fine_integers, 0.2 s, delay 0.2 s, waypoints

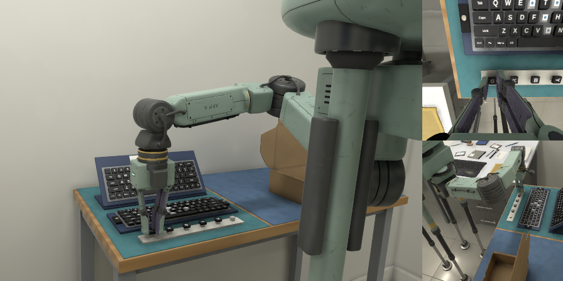R 485 313 24, 0 0 -100, 23 -97 0, 15. Camera -260 420 352, 94 -30 -17, -29 -95 5
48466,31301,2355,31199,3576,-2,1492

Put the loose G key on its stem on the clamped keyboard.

51447,29989,4131,31198,3587,-3,927
